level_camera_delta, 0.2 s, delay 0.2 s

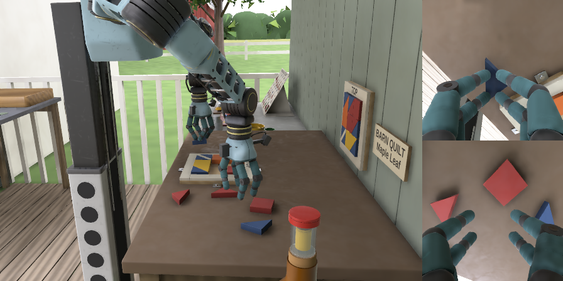R 62 382 845, 0 100 0, 49 0 -87, 49, tips 19 -32 131, 19 33 131, -19 33 131, -19 -32 131. L -48 383 1321, 0 100 0, 78 0 -62, 6, tips 19 12 129, 19 -11 130, -19 -11 129, -19 12 130. Base. Camera 446, -1 29 96, 100 3 0

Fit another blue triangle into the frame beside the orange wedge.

R533509412499535500499t500499500i500500500m500501500r500499500 L560494409499428500494t499494497i500511495m500510496r500488495 B500500500
